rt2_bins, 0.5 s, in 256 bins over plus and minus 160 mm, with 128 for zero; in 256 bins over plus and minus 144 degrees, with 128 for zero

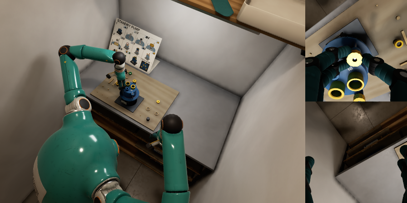R 325 -180 358, 0 0 -100, 0 100 0, 126, tips 0 -75 146, 12 74 147, -12 74 147. L 365 356 184, 0 0 -100, 10 100 0, 14, tips 0 16 145, 12 -15 146, -12 -15 147. Base. Camera 72 -377 1145, 36 45 -82, 87 -49 11

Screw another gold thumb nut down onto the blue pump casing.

0 128 128 128 128 128 128 0 128 128 128 128 128 128 128 128 128 129 127 128 128 128 71 255 128 125 126 128 130 128 128 130 127 128 128 128
